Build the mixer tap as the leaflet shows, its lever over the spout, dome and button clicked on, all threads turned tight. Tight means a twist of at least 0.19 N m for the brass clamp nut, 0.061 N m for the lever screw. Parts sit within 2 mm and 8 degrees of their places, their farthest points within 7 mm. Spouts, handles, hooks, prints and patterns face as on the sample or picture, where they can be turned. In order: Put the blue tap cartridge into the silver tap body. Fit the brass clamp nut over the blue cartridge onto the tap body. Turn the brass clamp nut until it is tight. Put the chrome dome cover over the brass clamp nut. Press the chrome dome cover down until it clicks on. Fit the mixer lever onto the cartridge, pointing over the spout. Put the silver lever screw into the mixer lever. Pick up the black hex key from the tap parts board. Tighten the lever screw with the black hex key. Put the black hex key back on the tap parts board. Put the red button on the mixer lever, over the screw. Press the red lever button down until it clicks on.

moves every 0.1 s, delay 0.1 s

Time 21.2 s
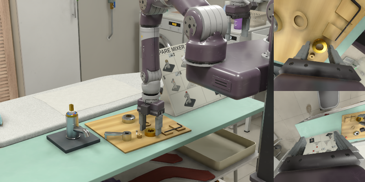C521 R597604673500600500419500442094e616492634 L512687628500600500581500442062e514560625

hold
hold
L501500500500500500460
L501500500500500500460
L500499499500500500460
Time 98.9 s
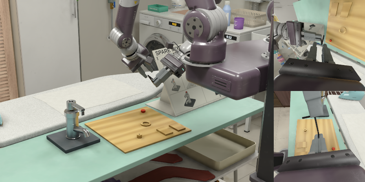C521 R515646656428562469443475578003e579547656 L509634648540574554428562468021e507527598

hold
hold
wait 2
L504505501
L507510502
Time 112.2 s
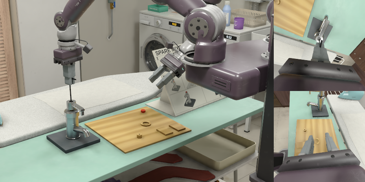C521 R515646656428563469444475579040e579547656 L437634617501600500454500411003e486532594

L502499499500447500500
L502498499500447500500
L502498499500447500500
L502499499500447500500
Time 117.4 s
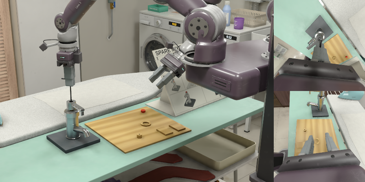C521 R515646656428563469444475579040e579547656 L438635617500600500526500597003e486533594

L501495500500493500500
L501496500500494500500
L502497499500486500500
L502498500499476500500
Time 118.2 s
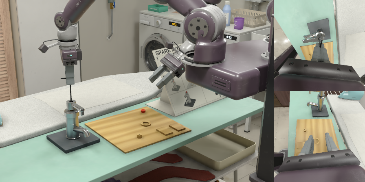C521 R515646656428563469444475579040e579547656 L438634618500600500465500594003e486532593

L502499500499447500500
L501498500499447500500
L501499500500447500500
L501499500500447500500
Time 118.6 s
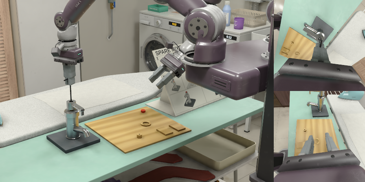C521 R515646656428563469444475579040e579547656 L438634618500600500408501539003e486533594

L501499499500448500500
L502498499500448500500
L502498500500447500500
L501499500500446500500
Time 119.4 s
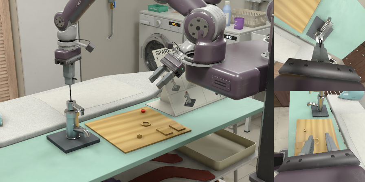C521 R515646656428563469444475579040e579547656 L438634618500600500473500404003e486533593

L501498499500447500500
L501499500500447500500
L502499500500447500500
L502498499500447500500
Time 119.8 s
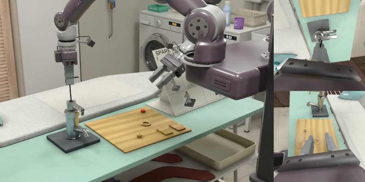C521 R515646656428563469444475579040e579547656 L437634617500600500542500409003e486533593

L502498499500447500500
L502499500500447500500
L502499500500447500500
L502499500500449500500
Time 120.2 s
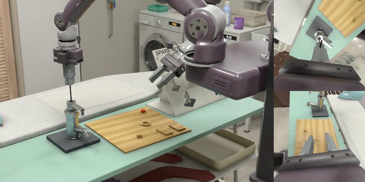C521 R515646656428563469444475579040e579547656 L438634617500600500597500476003e487533593

L502499500500457500500
L502499500500469500500
L501500499500483500500
hold
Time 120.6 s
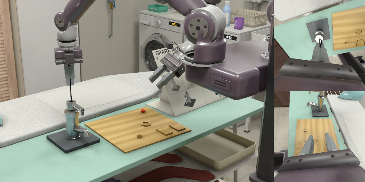C521 R515646656428563469444475579040e579547656 L438634617500600500596500530003e487533593

hold
L502500500
L502501500
L502502500
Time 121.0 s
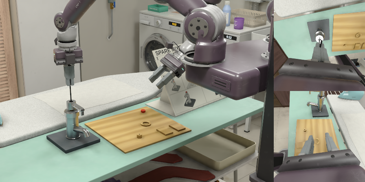C521 R515646656428563469444474579040e579547656 L438634617500600500594500534003e486533593

L502503500
L502503500500500500500
hold
hold
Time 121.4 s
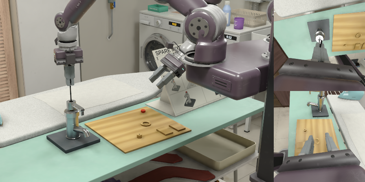C521 R515646656428562469444474579040e579547656 L438634617500600500594500534003e486533593

L502500500
L502498500
hold
hold
L502499499
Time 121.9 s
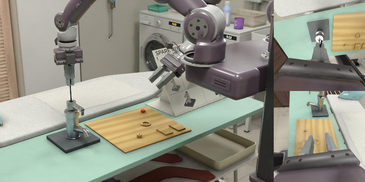C521 R515646656428563469444475579040e579547656 L438634617500600500594500534003e487533593

L502500500
L501501500
L501502500
hold
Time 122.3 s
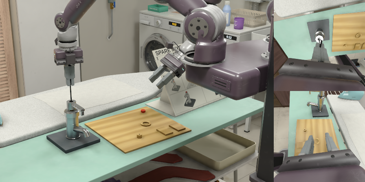C521 R515646656428563469444475579040e579547656 L438635617500600500594500534003e486533594

hold
L502500500500511500500
L502500500500525500500
L502500499500538500500
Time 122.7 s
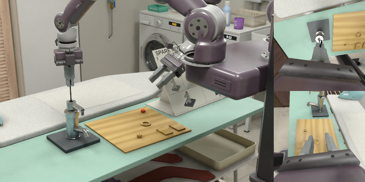C521 R515646656428563469444474579040e579547656 L438635617500600500597500523003e486534594

L502500499501549500500
L502500500501553500500
L502500500500555500500
L501500500500555500500
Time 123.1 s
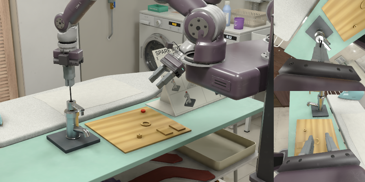C521 R515646656428563469444475579040e579547656 L438635617500600500593500462003e486533593

L502500500500555500500
L502500500500554500500
L502500500500554500500
L502500499500554500500
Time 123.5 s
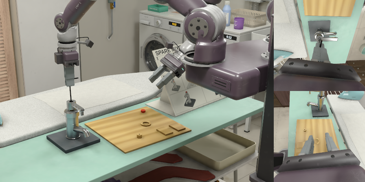C521 R515646656428563469444475579040e579547656 L437635618500600500535500406003e486534594

L502500499500554500500
L502500499500554500500
L502500500500554500500
L502500500500554500500
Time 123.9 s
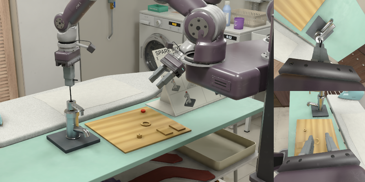C521 R515646656428563469444475579040e579547656 L437635618500600501447501415003e486534593

L502500499500555500500
L502500499500554501500
L502500499500554501500
L502500499499554501500
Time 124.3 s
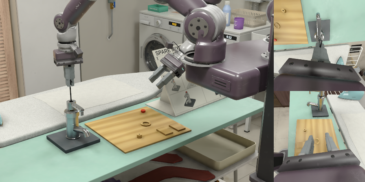C521 R515646656428563469444475579040e579547656 L438635618500600501404501471003e486534593

L502500499499554501500
L502500499500554500500
L502500499500554500500
L502500499500554501500
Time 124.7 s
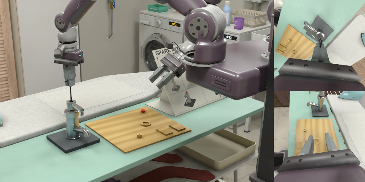C521 R515646656428562469444475579040e579547656 L438635618500600500413500550003e486534594

L502500499500554501500
L501500499500553500500
L501500499500552500500
L501500499500543501500
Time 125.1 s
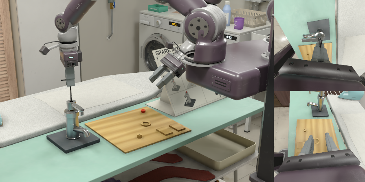C521 R515646656428563469444474579040e579547656 L438635618500600500477500597003e486534594

L502500499500531501500
L501500499500517500500
Le498498501
hold
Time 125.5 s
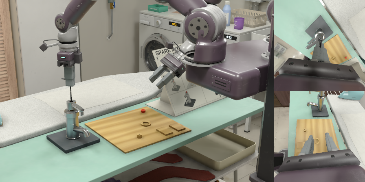C521 R515646656428563469444475579040e579547656 L438635618500600500526500597003e486534594

hold
L502498500500496501500
L502496500500492501500
L501495500500493500500
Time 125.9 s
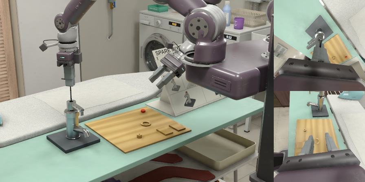C521 R515646656428563469444475579040e579547656 L438635618500600500522500597003e486533594

L501495499500494500500
L502497499500487500500
L502498500500476500500
L502499500500463500500
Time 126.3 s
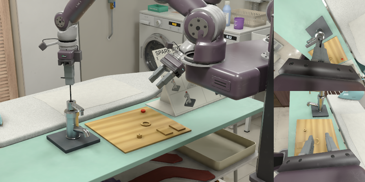C521 R515646656428563469444475579040e579547656 L438634617500600500510500600003e487532593

L502499500499452500500
L501498500499448500500
L501498500500448500500
L501499500500447500500
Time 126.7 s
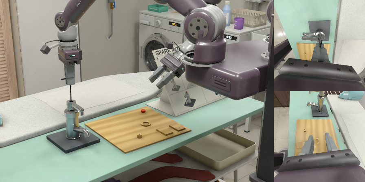C521 R515646656428563469444475579040e579547656 L438634618500600499447500585003e487533594

L502499500500447500500
L502499500500447500500
L501499500500447500500
L501499500500447500500
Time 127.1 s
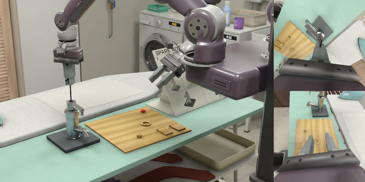C521 R515646656428563469444475579040e579547656 L438634618500600500401500511003e486533594

L501498499500447500500
L501498499500447500500
L502499499500446500500
L502499500500447500500
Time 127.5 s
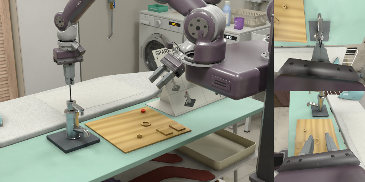C521 R515646656428563469444475579040e579547656 L437634618500600500417500444003e486533593

L501498500500447500500
L501498500500447500500
L501499499500447500500
L502499499500447500500
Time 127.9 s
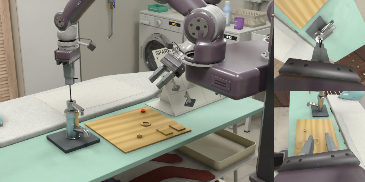C521 R515646656428563469444475579040e579547656 L437634618500600500483500401003e486533593

L502499499500447500500
L502498500500447500500
L502498500500447500500
L502499500500447500500
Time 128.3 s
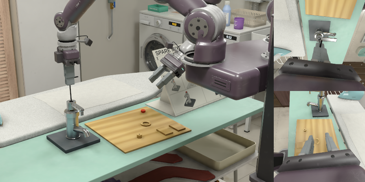C521 R515646656428563469444475579040e579547656 L438634617500600500559500419003e486533593

L502499499500447500500
L502498499500447500500
L502498500500449501500
L501499500500458501500
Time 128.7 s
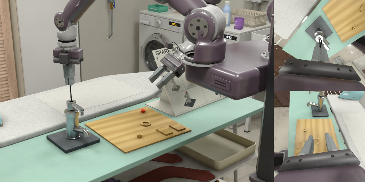C521 R515646656428563469444475579040e579547656 L438634617500600500600500496003e487533593

L501500500500469500500
L502500499500483500500
L502500499
hold
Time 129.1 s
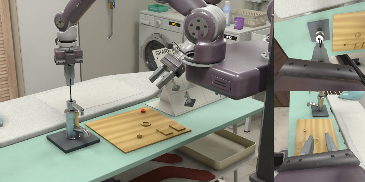C521 R515646656428563469444475579040e579547656 L438634617500600500594500534003e487533593

L502500500
L502501500500500500500
L501502500
hold
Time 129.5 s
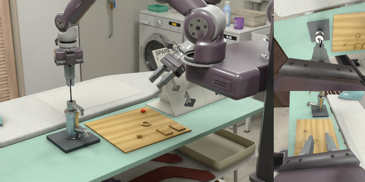C521 R515646656428563469444475579040e579547656 L438635617500600500594500534003e486533593

hold
L502500499500512500500
L502499499500525500500
L502499500500538500500
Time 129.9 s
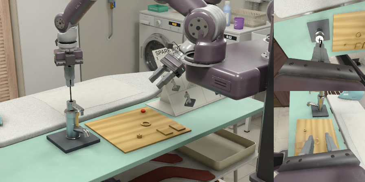C521 R515646656428563469444475579040e579547656 L438635617500600500596500528003e486534593

L501500500500548500500
L501500500500553500500
L502499499500552500500
L502499499500539500500
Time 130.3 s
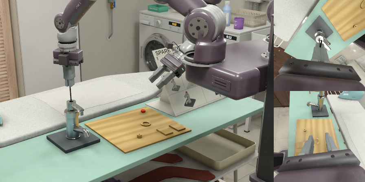C521 R515646656428563469444475579040e579547656 L437635618500600500588500453003e486534594

L502500499500525500500
L502500500500519500500
L502500500500518500500
L502500500500518500500
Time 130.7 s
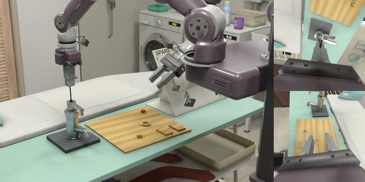C521 R515646656428563469444475579040e579547656 L438635618500600500565500424003e486534593

L502500499500520500500
L502499499500532500500
L502499500500546500500
L502500500500553500500
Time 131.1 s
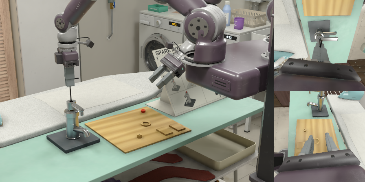C521 R515646656428563469444475579040e579547656 L438635618500600500534501406003e486534593

L502500500500554500500
L502499499500554500500
L502499499499554500500
L502500500499553500500
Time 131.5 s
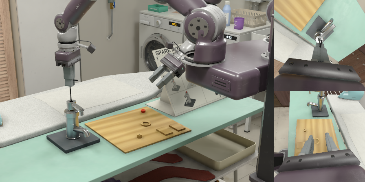C521 R515646656428563469444475579040e579547656 L438635618500600501455501411003e486534593

L502500500500554500500
L502500499500554500500
L502499499500554500500
L502500499500554500500
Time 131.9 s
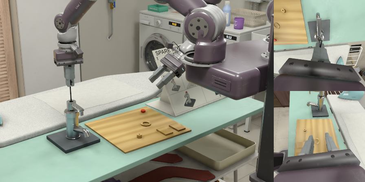C521 R515646656428563469444475579040e579547656 L438635618500600500404500471003e486534594

L502500499500554501500
L502500499500554501500
L502499499499554501500
L501500499499554500500
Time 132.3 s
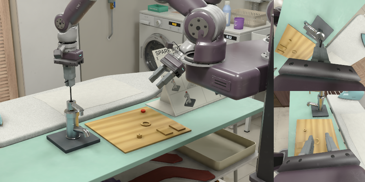C521 R515646656428563469444475579040e579547656 L438635618500600500419500558003e486534594

L501500499500554500500
L501500499500555500500
L502500499500553501500
L502500499500543501500
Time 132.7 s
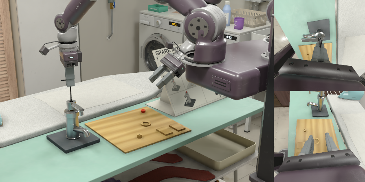C521 R515646656428563469444475579040e579547656 L438635618500600500477500597003e486534594

L501499499500531500500
L501499499500517500500
hold
hold
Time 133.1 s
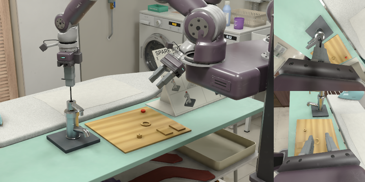C521 R515646656428563469444475579040e579547656 L438635618500600500526500597003e487534593

L501498500500496500500
L501496500500493500500
L501495500500494500500
L502495500500494500500
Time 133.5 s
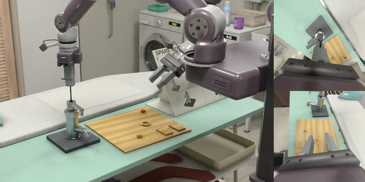C521 R515646656428563469444475579040e579547656 L438635618500600500521500598003e487534593

L502497500500486500500
L502498500500476500500
L501499500500463500500
L501499500500453500500
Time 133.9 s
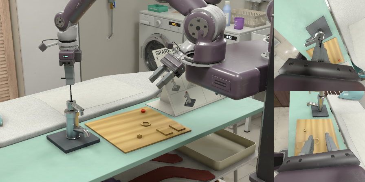C521 R515646656428563469444475579040e579547656 L438634618500600500499500600003e487533593

L501499500499448500500
L502498500499447500500
L502498500500448500500
L501498500500447500500
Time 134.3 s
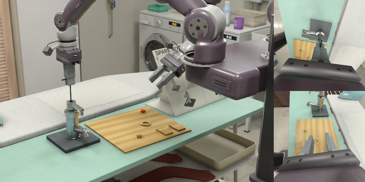C521 R515646656428563469444475579040e579547656 L438634618500600500424500565003e487533593

L501499500500447500500
L501499500499447500500
L501499499499447500500
L501499499500447500500
